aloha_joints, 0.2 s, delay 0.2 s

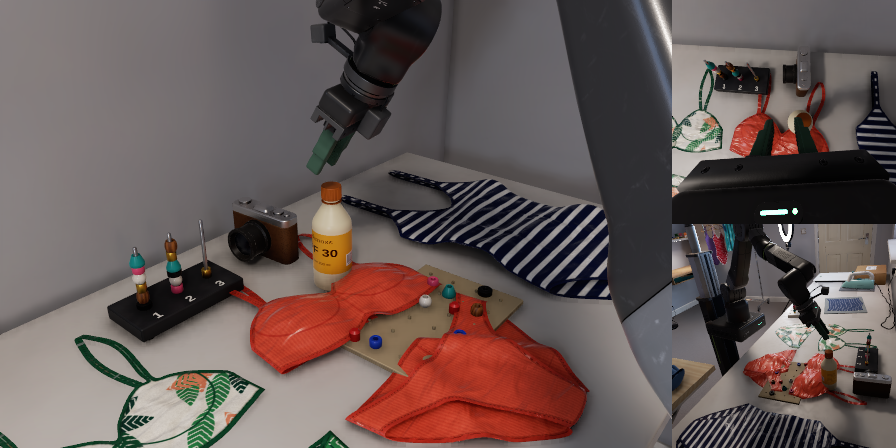R joints 19 49 59 24 50 130, 726 -218 220, 47 16 -86, 33 -94 0, 29. Torso joints 457. Base. Camera 77 274 526, 70 -55 -45, -62 -78 -1
[0.330, 0.853, 1.031, 0.416, 0.871, 2.267, 0.26, 0.457, 0.000, 0.000, 0.000]

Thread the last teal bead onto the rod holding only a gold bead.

[0.485, 0.778, 1.098, 0.466, 0.946, 2.105, 0.26, 0.457, 0.000, 0.000, 0.000]
